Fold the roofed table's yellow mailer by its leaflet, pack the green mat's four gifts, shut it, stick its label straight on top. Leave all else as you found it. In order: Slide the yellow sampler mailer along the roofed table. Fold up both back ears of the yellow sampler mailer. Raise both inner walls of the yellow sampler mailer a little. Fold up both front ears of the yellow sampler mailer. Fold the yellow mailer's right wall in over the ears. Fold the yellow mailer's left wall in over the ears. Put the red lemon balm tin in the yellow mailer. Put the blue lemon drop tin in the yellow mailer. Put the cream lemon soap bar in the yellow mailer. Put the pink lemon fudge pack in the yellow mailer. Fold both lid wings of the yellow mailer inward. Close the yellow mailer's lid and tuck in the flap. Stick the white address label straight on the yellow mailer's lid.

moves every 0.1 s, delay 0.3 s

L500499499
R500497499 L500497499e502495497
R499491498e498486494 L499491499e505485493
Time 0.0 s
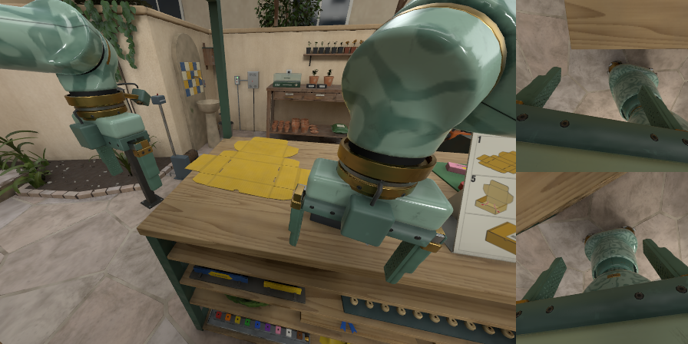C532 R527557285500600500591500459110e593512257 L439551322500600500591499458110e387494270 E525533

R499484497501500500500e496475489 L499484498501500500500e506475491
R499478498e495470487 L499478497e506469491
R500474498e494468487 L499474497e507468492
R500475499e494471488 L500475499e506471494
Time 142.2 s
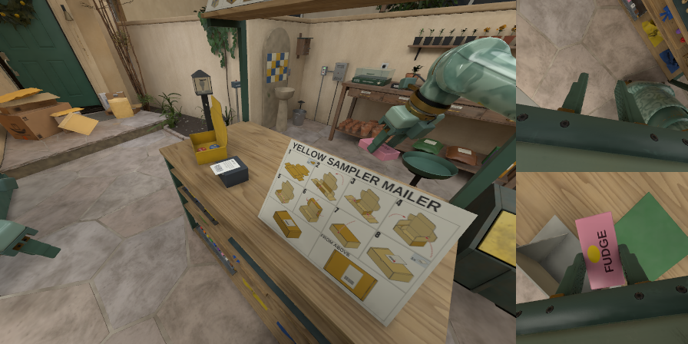C537 R582557356494594533598500518046e617528279 L382594300503597524599500486039e362546217 E500537

hold
hold
hold
hold
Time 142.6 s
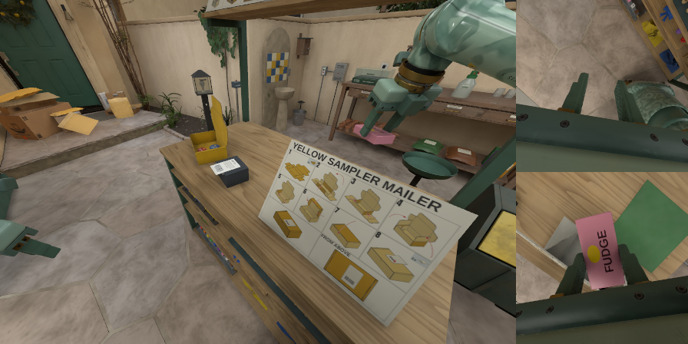C537 R575549355498596529600500507046e613522282 L382594300503597524599500486039e362546217 E500537

R500499499
B501503498
B502508496
B503512493
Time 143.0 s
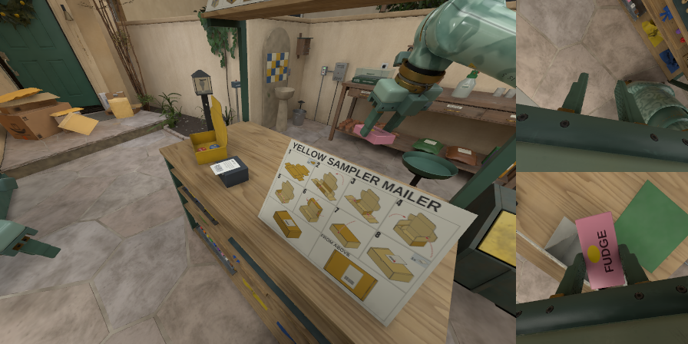C537 R575549355498596530600500507046e613522282 L382594300503597524599500486039e362546217 E500537

B503515491
B504519489
B505523487
B507526485
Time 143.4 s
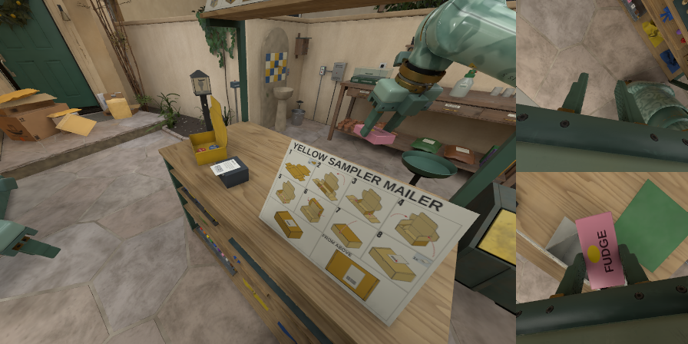C537 R575549355498596530600500507046e613522281 L382594300503597524599500486039e362546218 E500537

B507530483
B508533481
B509536479
B510540477
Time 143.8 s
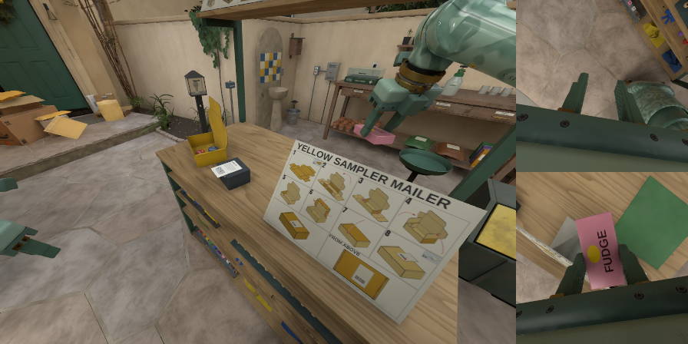C537 R575549355498595530600500507046e612522281 L382594300503597524599500486039e360546219 E500537

B511543475
B512546474
B512549472
B513551470
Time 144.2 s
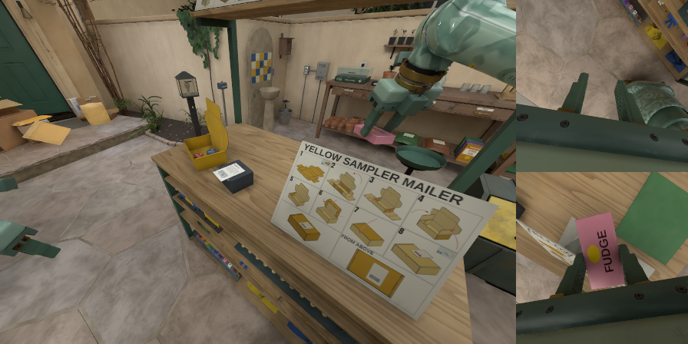C537 R575549355498595530600500507046e611522281 L382594300503597524599500486039e360546219 E500537

B513553469
B514557468
B515559466
B516560465
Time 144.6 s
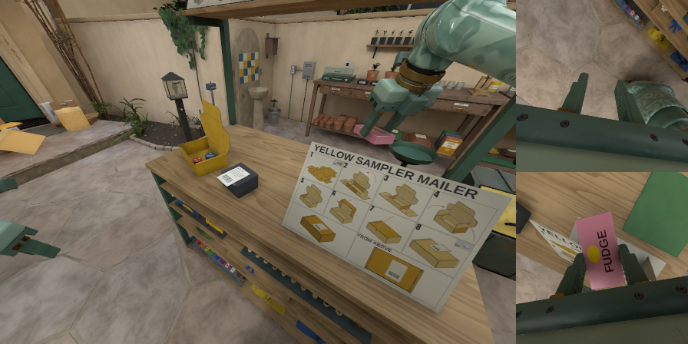C537 R575549355498595530600500507046e611522281 L382594300503597524599500486039e359546220 E500537

B516562464
B517564463
B517566462
B517567462
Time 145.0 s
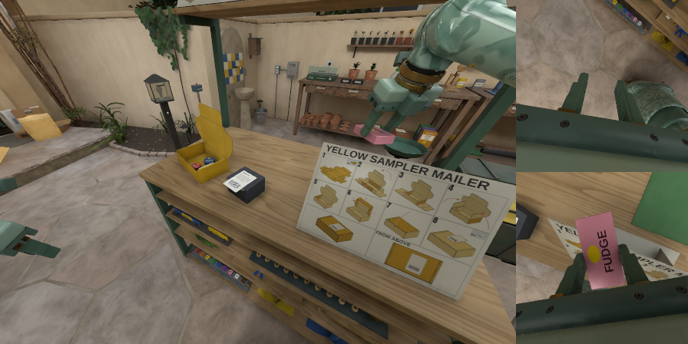C537 R575549355498595530600500507046e613522282 L382594300503597524599500486039e362546217 E500537

B518567461
B519568460
B518569460
B518571459
